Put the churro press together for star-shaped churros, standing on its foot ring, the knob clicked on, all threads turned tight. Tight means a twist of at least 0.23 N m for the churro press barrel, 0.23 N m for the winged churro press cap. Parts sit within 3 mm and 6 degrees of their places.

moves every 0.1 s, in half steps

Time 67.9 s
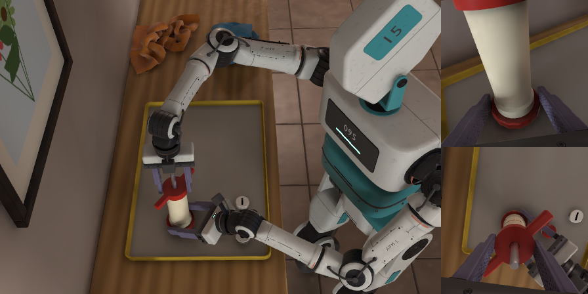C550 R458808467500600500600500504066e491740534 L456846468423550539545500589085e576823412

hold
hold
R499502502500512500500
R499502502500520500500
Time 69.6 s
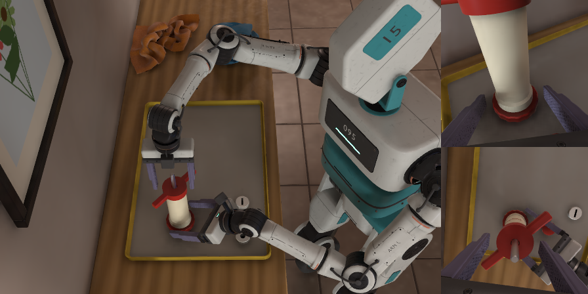C550 R457802467498600499600502504088e492737535 L460844466423552538544499590104e579824410

R497424510492438511500 L567462481494492481463
R495442521492422514500 L574460496490488469500
R494462530493410520500 L575462509486484461500
R491474533495406524500 L567466516485480460500e440454512
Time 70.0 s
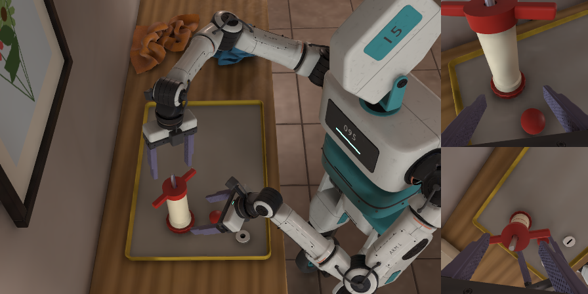C550 R456789471490599489581514557088e494733546 L476836465433569527535497594093e577822409

R493480534497406525500 L559474517485482462500e433440504
R493484534500408527500 L539494511488486472500e449450503
R493486537502408531500 L519512504491490481500e470470504
R493488537503408534500
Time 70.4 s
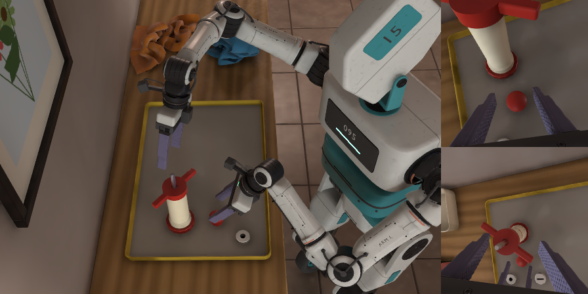C550 R455785479480596478519526595088e495736562 L485834467447584513524500597067e566812410

R493488537506410536500 L502504501
R493490537509412539500
R495490535511414540500
R494492533511424540500e525520555
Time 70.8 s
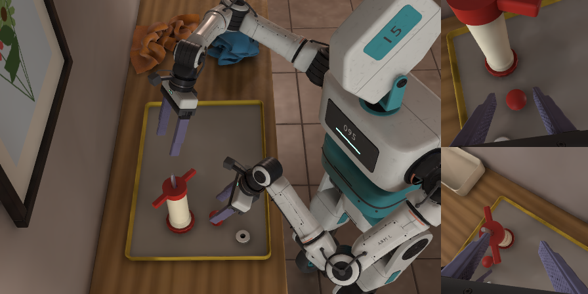C550 R453782487471590467448514584088e500743577 L485834467448584513523500597067e566812410

R496494527510438534500
R497496515508464520500
hold
R500502500
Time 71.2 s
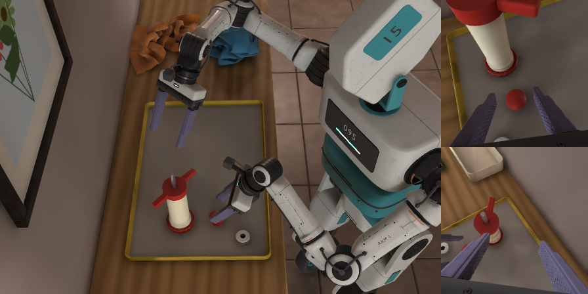C550 R453781491467587462424499566088e503745583 L485834467448584513523500597067e566812410

hold
R502500501500500500500
R500500500
L499512502e500494493
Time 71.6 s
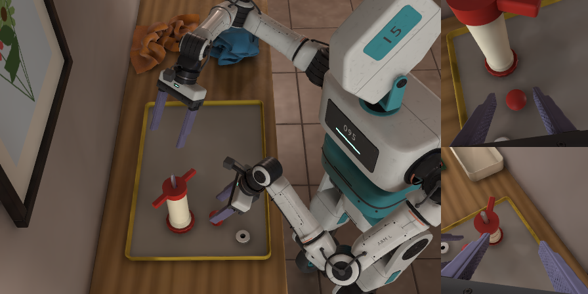C550 R453781491467587463424499566088e503745583 L485834467448584513523500597067e566812410

L496536502e502492484
L493552500e506502487
L490552500
L493534503
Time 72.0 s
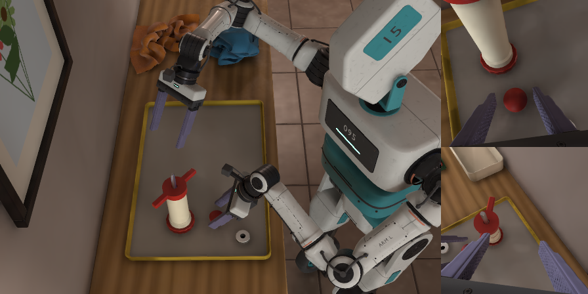C550 R453782491467587463425500566088e503745583 L483844468448584513523500597067e567812408

L499514502
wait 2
L500500500500500500460
L500500500500500500460
L500500500500500500460
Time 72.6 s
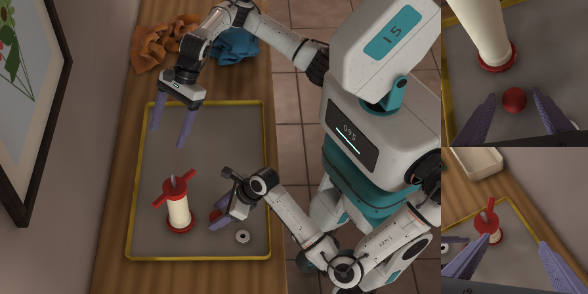C550 R453781491467587463425500566088e503745583 L483846468448584513523500597067e568813408

hold
L500500500500500500460
L500500500500500500460
L500500500500500500490
L500500500500500500490
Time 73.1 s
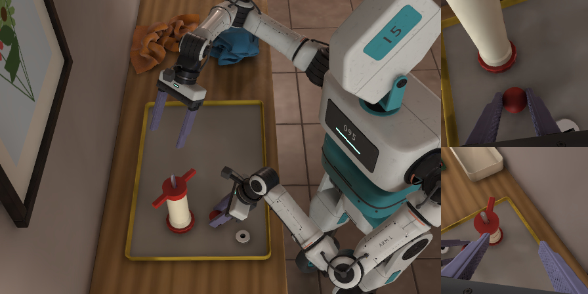C550 R453781491467587463425500566088e503745583 L483846468448584513523500597042e568813408

L500484500500502500490
L500454500498504499500
L498424499500506497500
L498406499501508498500
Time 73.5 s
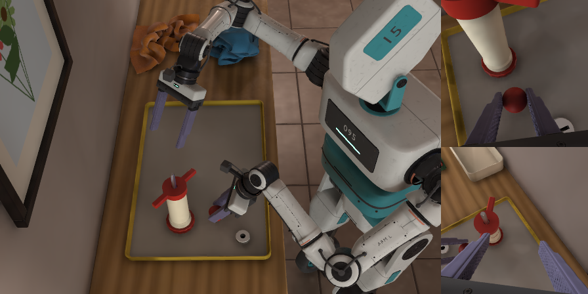C550 R453781491467587463425500566088e503745583 L483836468449585514526500597042e564809408

L497396498500510500500
L493394493500512500500
L488396486500512500500e469444502
L481398479500512500500
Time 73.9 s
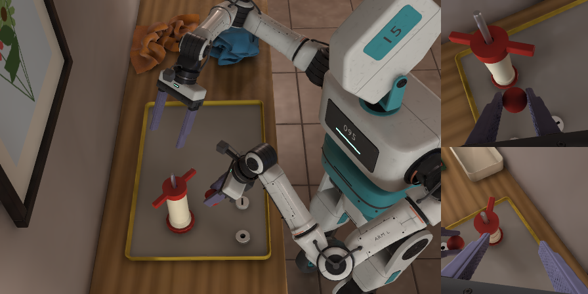C550 R453781491467587463425500566088e503745583 L481813466450585519534500594042e557797407

L469408468500512500500
L454422455500512500500
L441432466500512500500
L430434495500512503500
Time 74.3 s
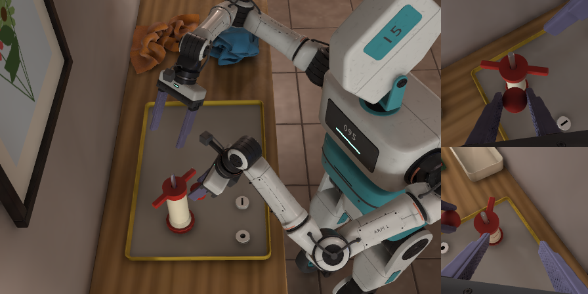C550 R453781491467587463425499566088e503745583 L472795458453585524544499590042e552781406

L429438523500512503500
L436446545499510502500
L449466547498508503500
L468490534499504504500
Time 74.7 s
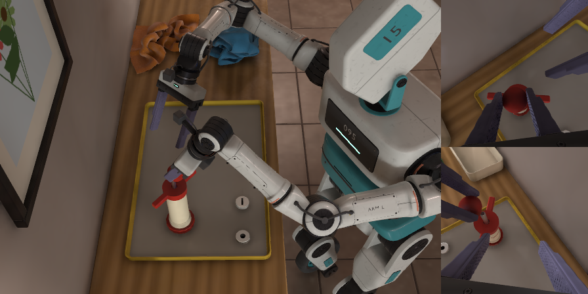C550 R453781491467587463425499566088e503745583 L458783466455585527551500586042e546764419

Re500500500 L484504516500502503500e499488509
L492504504
hold
hold
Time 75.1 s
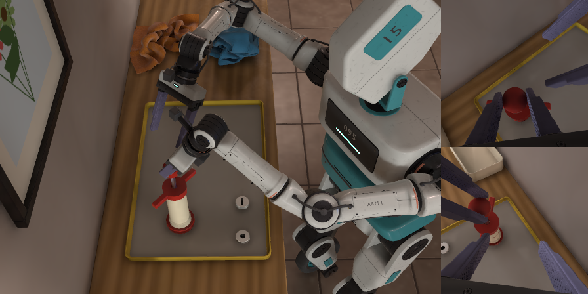C550 R453781491467587463425499566088e503745583 L456784468454585528552500585042e546763420

hold
hold
L503506500
L504510501
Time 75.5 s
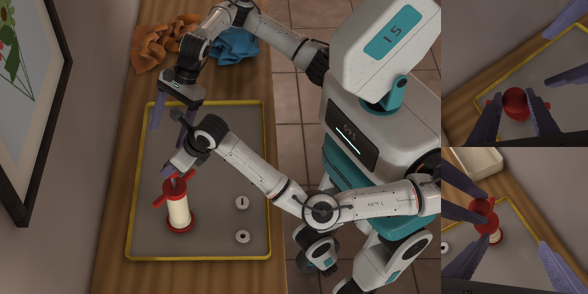C550 R453781491467587463425500566088e503745583 L456785468454585528552500585042e546763420

L504510501
L502510501
L500518500
L501528498
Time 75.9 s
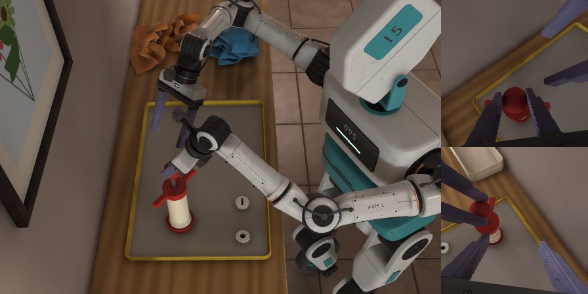C550 R453781491467587462425499566088e503745583 L457785469453584528552501585042e546765419

L500532497
hold
hold
hold
L497514498
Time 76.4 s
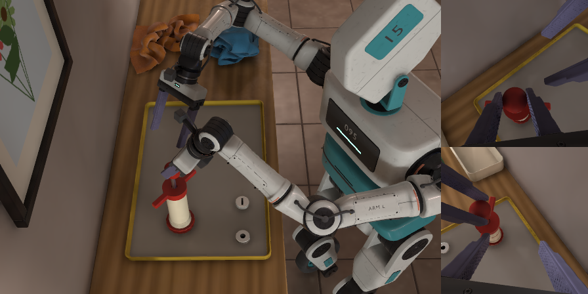C550 R453781491467587463425499566088e503745583 L457785468452583528552501585042e547766418

L497500498
L496496499
hold
hold
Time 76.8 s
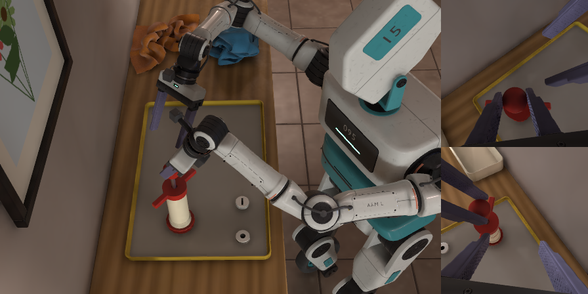C550 R453781491467587463425500566088e503745583 L456785468455585528552500585042e546764420

hold
L498504499
L500510500
L500518500
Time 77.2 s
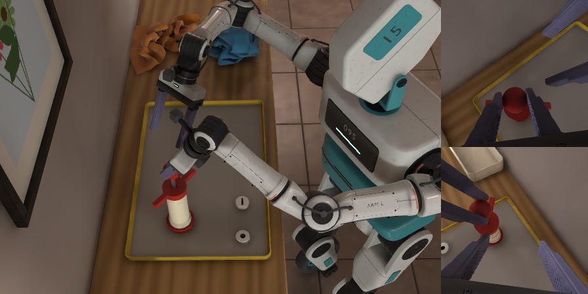C550 R453781491467587463425500566088e503745583 L456786468454585528552500585042e546764420

L500524500
L500518500
hold
hold
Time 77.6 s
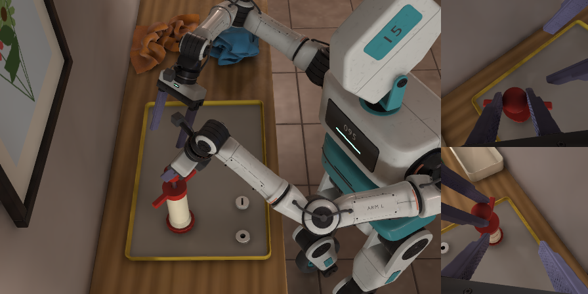C550 R453781491467587463425499566088e503745583 L456789468454584528552500585042e546767419

hold
L500512500
L500518500
L501524498
L498528499
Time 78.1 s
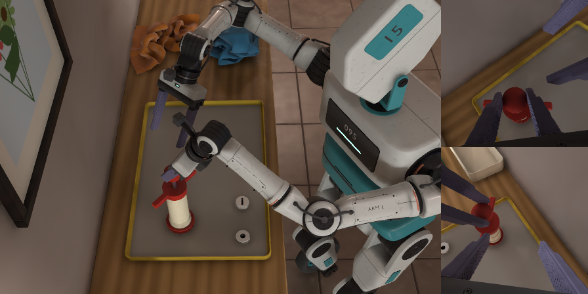C550 R453781491467587463425499566088e503745583 L456789468453583528552501585042e547767418

L498528499
L500524497
L498510499
L498492499
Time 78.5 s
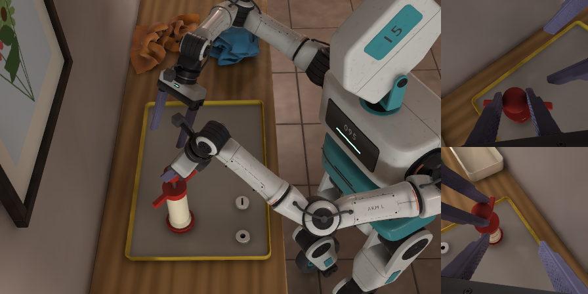C550 R453782491467587463425500566088e503745583 L456789468454584528552500585042e547767418

L500476500
L502466501
L503488500
L503514500
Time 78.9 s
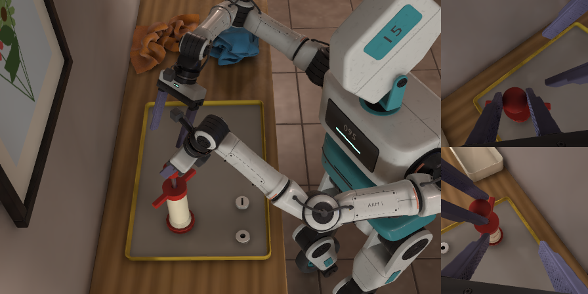C550 R453781491467587462425500566088e503745583 L456786468454584528552500585042e546763420

L501526498
L500522500
L500514500
hold
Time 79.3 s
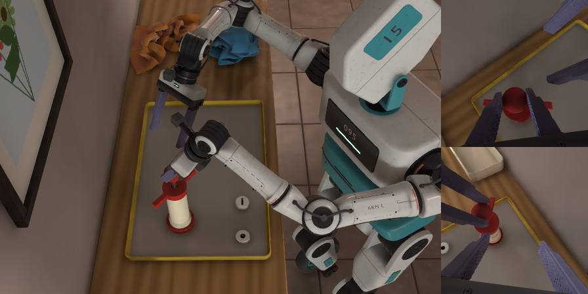C550 R453781491467587463425499566088e503745583 L456789468454584528552500585042e546766419

hold
L500506500501500498522
hold
hold
hold
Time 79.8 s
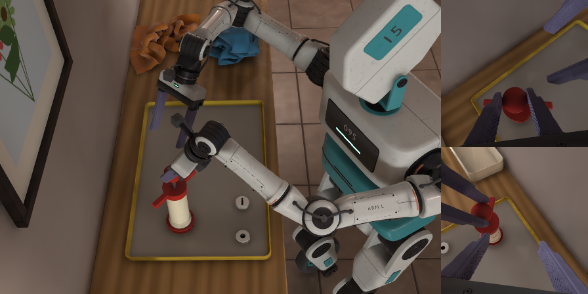C550 R453781491467587463425499566088e503745583 L456789468454584528552500585055e547767418

hold
hold
L503496500
L512478494
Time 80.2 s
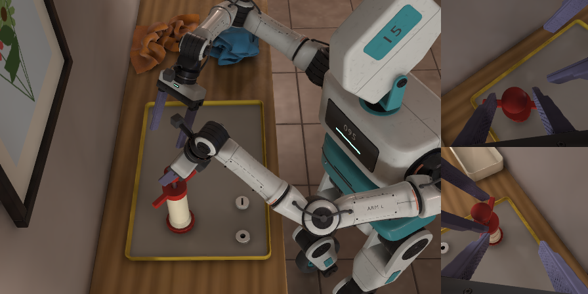C550 R453781491467587463425500566088e503745583 L456789468455584528552499585064e546767418

L523458485e501490488
L536442477
L548438470
L557444464
